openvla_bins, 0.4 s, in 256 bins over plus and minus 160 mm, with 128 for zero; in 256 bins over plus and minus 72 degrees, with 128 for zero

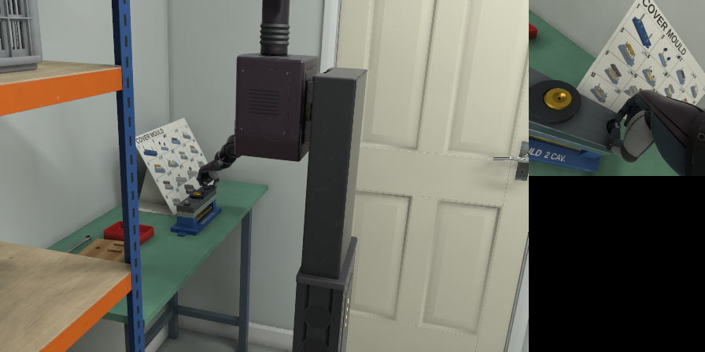R -203 45 1773, -9 94 33, -84 -25 48, 3, tips 12 27 89, 16 49 91, 5 37 59, -8 34 53, -18 33 48. Base. Camera 663, 4 -95 -30

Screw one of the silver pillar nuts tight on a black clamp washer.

129 128 128 127 148 134 0 128 130 127 128 127 127 128 128 127 128 129 127 129 128 127 128 128 128
